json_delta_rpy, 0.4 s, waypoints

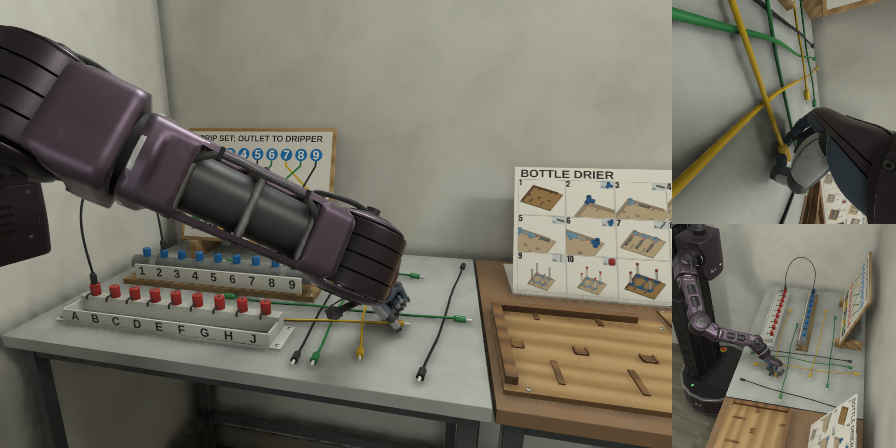R 603 -272 1, 26 -48 -84, 88 48 0, 2, tips 15 28 89, 15 49 91, 6 36 55, -8 34 50, -18 33 45. Base. Camera -112 -548 420, 83 48 -27, 50 -87 -1

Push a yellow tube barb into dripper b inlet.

{"arm": {"position": {"x": 6.9, "y": -5.4, "z": 62.5}, "rotation": {"roll": 2.7, "pitch": 0.1, "yaw": -0.6}, "grip": 0.00, "thumb": {"thumb_x": 0.3, "thumb_y": 5.7, "thumb_z": -2.0}, "index": {"index_x": 1.0, "index_y": -5.0, "index_z": -2.2}, "middle": {"middle_x": 0.0, "middle_y": 0.5, "middle_z": -1.1}, "ring": {"ring_x": -0.1, "ring_y": 0.1, "ring_z": -1.1}, "little": {"little_x": 0.0, "little_y": 1.0, "little_z": -1.0}}, "base": {"forward": 0.0, "left": 0.1, "turn_left": 0.0}}
